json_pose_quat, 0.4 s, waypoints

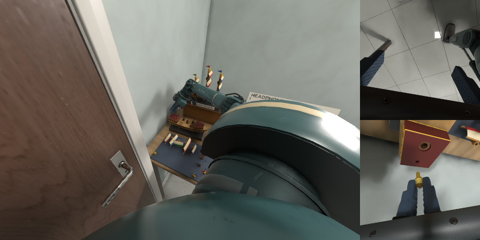R 543 -507 151, 41 41 -81, -73 68 -3, 11. L 76 426 76, -1 1 -100, -1 -100 -1, 110. Base. Head -49 41. Camera 84 -63 626, 49 -57 -66, -75 -66 0
{"right": {"position": [0.543, -0.507, 0.151], "rotation": [0.286, -0.386, 0.870, 0.109], "gripper": 0.011}, "left": {"position": [0.076, 0.426, 0.076], "rotation": [0.007, -1.000, 0.004, 0.005], "gripper": 0.110}, "base": [0.000, 0.000, 0.000], "head": [-0.854, 0.722]}

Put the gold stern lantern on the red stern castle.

{"right": {"position": [0.543, -0.507, 0.142], "rotation": [0.288, -0.387, 0.869, 0.109], "gripper": 0.008}}
